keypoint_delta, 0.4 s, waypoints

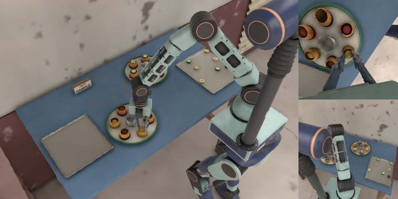R -50 1149 848, 0 100 0, 99 0 -17, 27. Base. Camera 1217, -1 75 67, 100 1 0

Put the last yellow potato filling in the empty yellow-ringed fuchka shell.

R501504502493500499502501497 B500500500
